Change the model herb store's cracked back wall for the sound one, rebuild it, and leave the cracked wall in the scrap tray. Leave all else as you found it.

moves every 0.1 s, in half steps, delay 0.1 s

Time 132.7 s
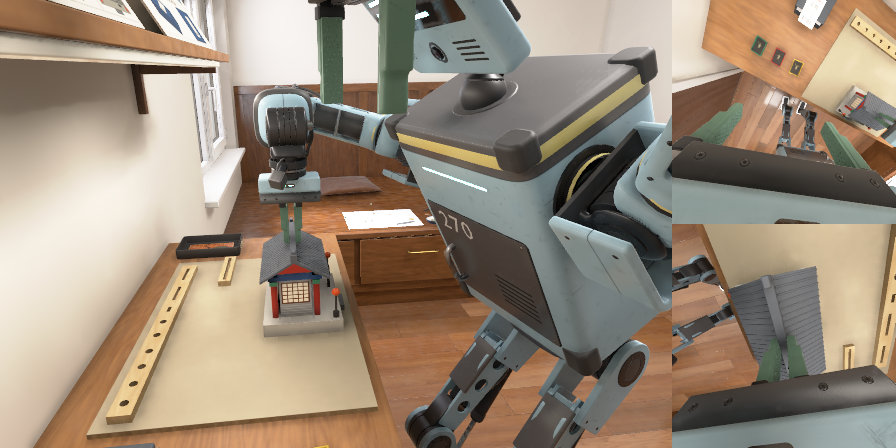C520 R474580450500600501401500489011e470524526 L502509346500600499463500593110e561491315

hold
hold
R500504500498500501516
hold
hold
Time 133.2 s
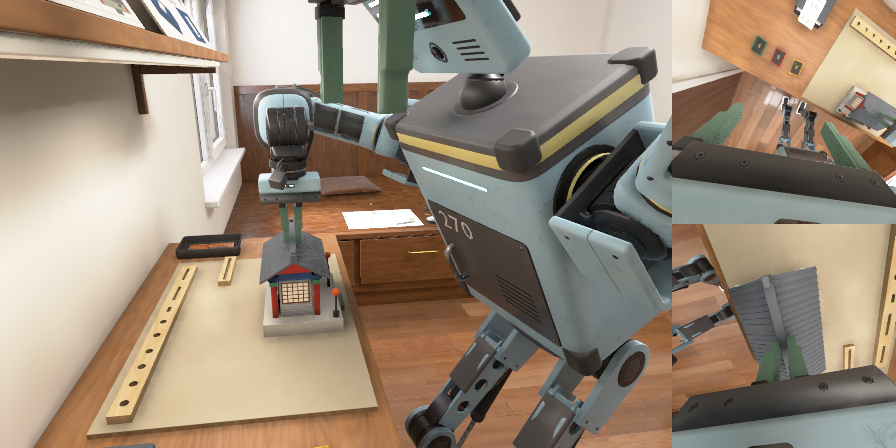C520 R474580450500600501401500489018e470524526 L501509346500600499463500593110e561491315

R500500500499500498500
hold
hold
R500484500
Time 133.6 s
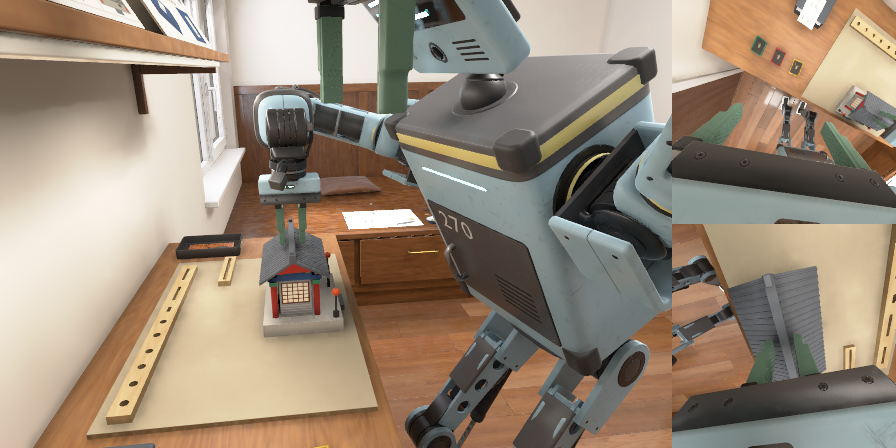C520 R474581450500600500401500489027e470524526 L501509346500600499463500593110e561491315

R500466503500500500540
R496452518500500500540
R495448539500500500536
R493454563
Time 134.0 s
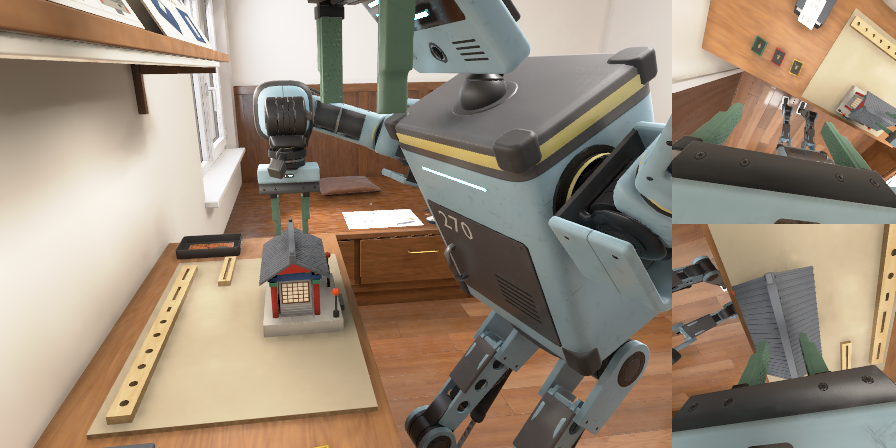C520 R474574451500600500401500489048e471522528 L501509346500600499463500593110e561491315

R492462579
R491468587e552508574
R490474589
R490482586
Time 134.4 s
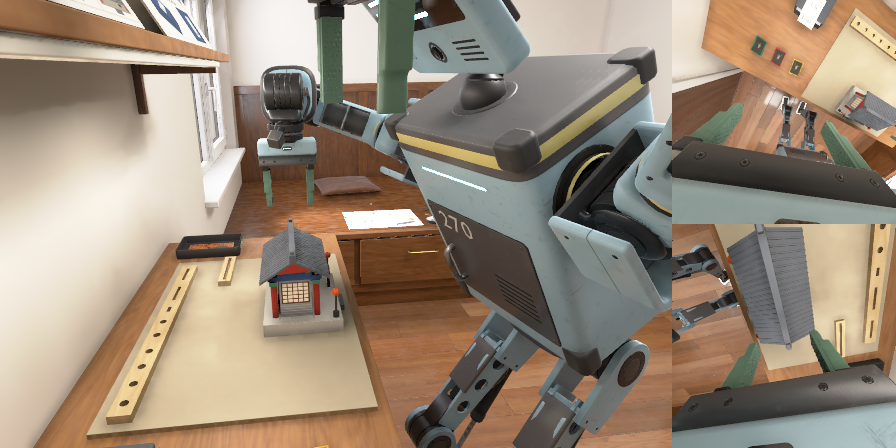C520 R472566465500600499401500489070e480523543 L501509346500600499463500593110e561491315

R491488580
R493496560
R496506538
R499506518
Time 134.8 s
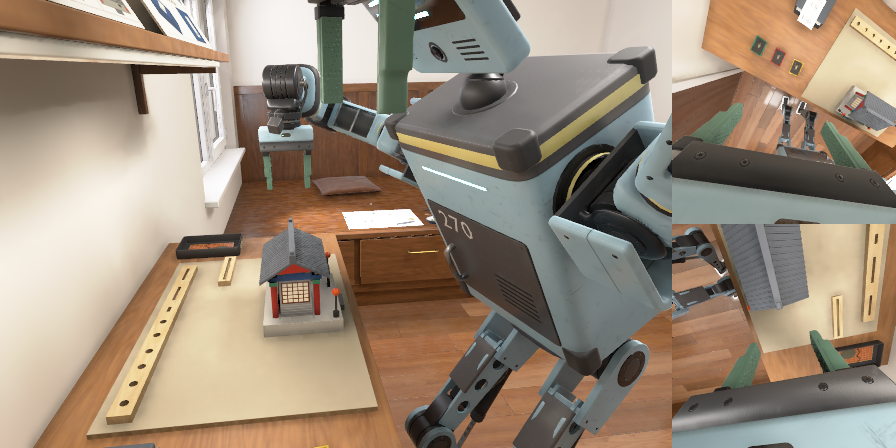C520 R470562485500600499401500489070e491529556 L501509346500600499463500593110e561491315

R499502506
hold
hold
hold
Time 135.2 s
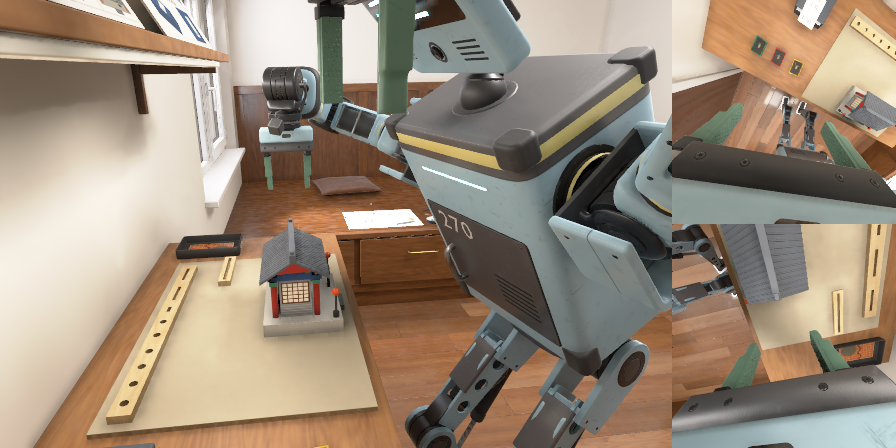C520 R470563487500600499401500489070e493530557 L501509346500600499463500593110e561491315

hold
hold
hold
hold
